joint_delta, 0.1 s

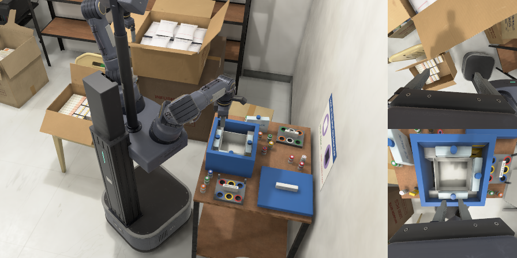R joints -40 -29 -46 129 -44 75 63, 234 -357 223, 1 -4 -100, -79 -61 2, 28. L joints 28 -2 -4 98 -18 74 -29, 310 455 292, 0 0 -100, 0 -100 0, 110. Torso joints 512. Base. Camera -754 -1111 1436, 51 48 -72, 71 -71 2

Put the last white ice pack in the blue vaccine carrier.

R548551542453520495391500 L500500500499500501500500 B500500500
